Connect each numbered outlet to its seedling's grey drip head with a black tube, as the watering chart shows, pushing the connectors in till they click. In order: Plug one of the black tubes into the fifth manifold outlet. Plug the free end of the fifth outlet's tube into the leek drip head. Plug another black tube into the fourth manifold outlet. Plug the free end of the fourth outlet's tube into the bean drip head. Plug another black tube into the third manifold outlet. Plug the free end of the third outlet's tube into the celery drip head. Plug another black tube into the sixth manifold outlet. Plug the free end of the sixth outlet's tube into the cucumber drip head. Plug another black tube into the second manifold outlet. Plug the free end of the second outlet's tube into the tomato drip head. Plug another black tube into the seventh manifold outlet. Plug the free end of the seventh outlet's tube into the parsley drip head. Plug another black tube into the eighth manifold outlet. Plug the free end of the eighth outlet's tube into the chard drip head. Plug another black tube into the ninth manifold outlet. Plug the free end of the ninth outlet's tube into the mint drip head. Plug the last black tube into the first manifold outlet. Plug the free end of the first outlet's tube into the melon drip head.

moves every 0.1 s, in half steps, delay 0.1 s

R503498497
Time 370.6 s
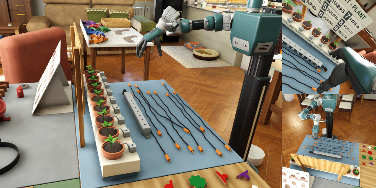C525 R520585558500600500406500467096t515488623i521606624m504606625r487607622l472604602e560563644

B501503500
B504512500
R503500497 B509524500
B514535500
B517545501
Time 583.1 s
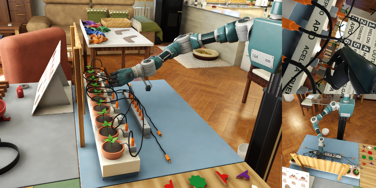C525 R468618532411537529468495405000t518535606i519556608m506546562r490543555l478542550e571578602

R503506497509500498500
R503510497507500499500e491490492
R503510497504500499500e495496494
R502508499
R504506499
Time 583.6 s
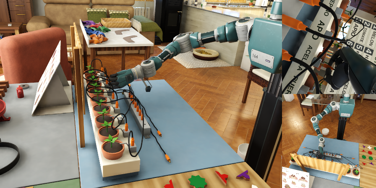C525 R468620532412536531468501405000t518535606i519556608m506546562r490543555l478542550e570577600

hold
Rt501510495i502490494m500499501
R502502499t502512494i503488493
Rt502514492i503486491
Rt502516491i503485490
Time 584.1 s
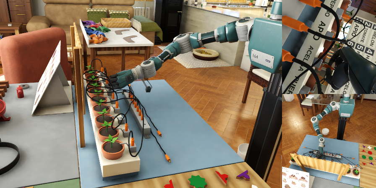C525 R468620532412536531468501405000t518535606i519556608m507545563r490543555l478542550e570577600

Rt503518489i504483488
R503504500
R504508502
R506512501
R506516501
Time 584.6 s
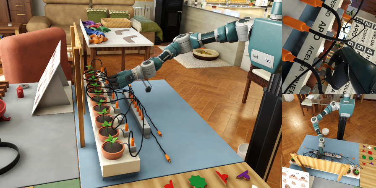C525 R468621532412536530468501405000t518536606i519556608m506545563r490543555l478542550e570578600

R505518503500494500500
R505518503502486499500
R507520505502480499500
R507522505502476499500
R505522506502476499500
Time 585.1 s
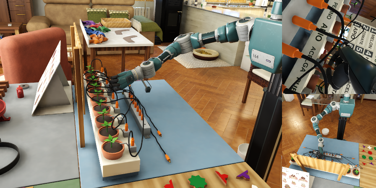C525 R469622532409535521478500402000t517536605i519556608m506545563r490543555l478542550e572578603

R504518505502480499500
R507516505502486499500
R505516503502492499500
R505516503
hold
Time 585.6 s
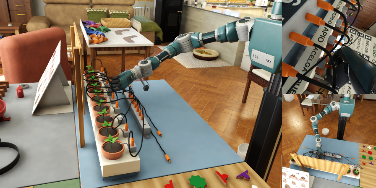C525 R468623532407536508491500400000t517536605i518556608m506545563r490543555l478542550e572578604

hold
R504506502t502509495i502490494
R503498500500500500500t500499500i500499500
R503496500i500501500
R506494501t500498500i500502500
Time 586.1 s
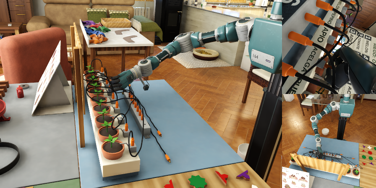C525 R469623532407536508491500400001t517535605i518558609m506545563r490543555l478542550e572577605

R524484498t500498501i500502500
R545466494500502500500t500497500i500502499
R550434492496512498500t500495501i499506499m500499504r500498504l500498503
R546410493492522494500t500496500m500498507l500499503
R538408505491528489500m500499508r500498507l501498506
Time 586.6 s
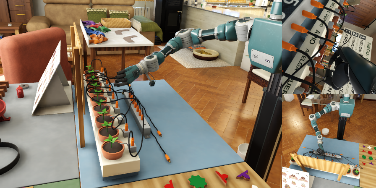C525 R478611532409538515483497402009t517530606i518564608m506543567r490541558l478541553e574569612

R532420526491532486500i500501500m500500506r500499504l501499503e500448518
R526444554491534486500t501500501m500501504e512462527
R522466577490534488500m500501503r500500502l500500502e523470538
R519488596490534488500
R514500602491532489500r500500502
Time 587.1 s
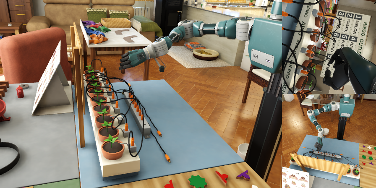C525 R484598548422551537454493412010t518529607i518565608m507544574r490540563l478540557e578559620

R513512604491532489500r500500502l500500502
R514518602491532489500r500500502
R515528599491532489500
R514540595491532489500
R511552589491532489500
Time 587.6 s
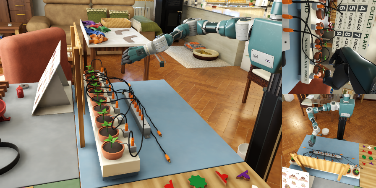C525 R488606577441562552429492430010t518529607i518565608m507544574r490540566l478540559e587558629

R512562584490530488500
R511568579490530488500
R511572576491530489500
R511574576492530491500e497508497
R511576574491530489500
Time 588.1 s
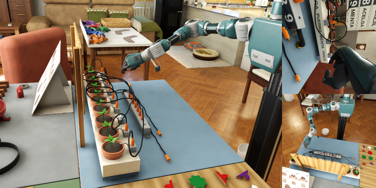C525 R491625599465572559412496453010t518529607i518565608m507544574r490540566l478540559e590560631

R508576560491528489500
R508580548492526491500
R505568525495518494500
R504550507497512497500
R503526497
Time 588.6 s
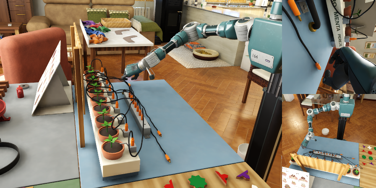C525 R492644610482578560404500471010t518529607i518565608m507544574r490540566l478540559e587566627

hold
R503498500500500500500
hold
hold
R502508499
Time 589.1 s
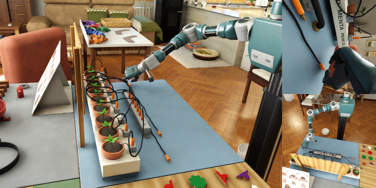C525 R493645609483578560404500472010t518529607i518565608m507544574r490540566l478540559e587566627

R502518499
R502524499
R502524499
R503520497
R503514497
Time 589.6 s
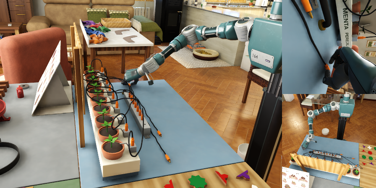C525 R492651609483578560404500472010t518529607i518565608m507544574r490540566l478540559e585569625

R503508500
hold
hold
Rt500505500i500495500
hold
hold
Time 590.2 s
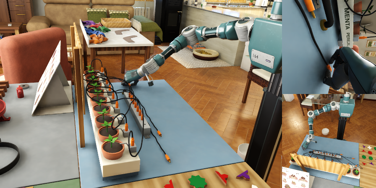C525 R492652609482578560404500472007t517531606i518563607m507544574r490540566l478540559e585570625

Ri501496500
Ri501496500
Rt501501500
Rt501502500i500496501
Rt501503500i500496501
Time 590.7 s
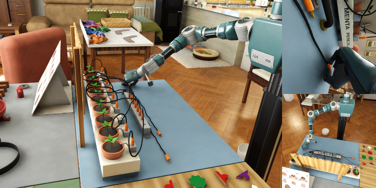C525 R492652609482578560404500472002t517535606i519560607m507544574r490540566l478540559e585570625

Rt501502499i500498499
Rt502509495i502491495m500500497r500500498l501500498
Rt502516490i503485490r500500497
Rt503517490i504484490m500500497l501500497
R506490498497502500500t502518489i503482489m500500497r500500497
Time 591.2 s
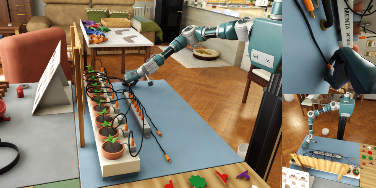C525 R492651610482578560404500472000t517536606i519559607m507544571r490540564l479540557e585570625

R506466495488504502500m500500497r500500497l500500498
R501444489477508503500t502517490i503484490m500500497l500500498
R502444477468512505500t502512493i502488493m500500497r500500497l500501498
R503450472465514505500t502508496i501492496m500500497l500501498
R501454470464514504500m500500497r500501497l500501498
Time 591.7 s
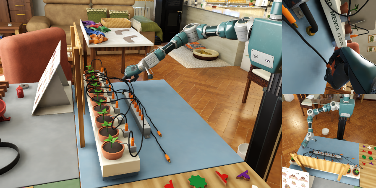C525 R493642606484587546402493480000t517536606i519558608m507544567r490540560l479540554e589565629

R500454469463512505500t501508496m500500497l500501498
R502456467463512505500r500501498l500501498
R505460468463514505500e509480511
R503464466463514505500
R501470463465514505500m500501499r499501499
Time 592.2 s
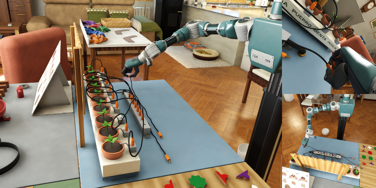C525 R493632597485598516401485496000t517536606i519558608m507544563r490541557l478542551e592560633

R501476460465512505500
R503480456463512505500
R504484455463514505500
R503490453464514504500
R502494449463512505500
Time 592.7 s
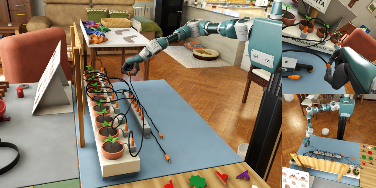C525 R493626584481597485402483514001t517536606i519558608m507545563r490542556l478542551e593560633

R501498448463512505500
R504500448464514506500
R502502446465514505500
R502502446464512506500
R502502446463512505500
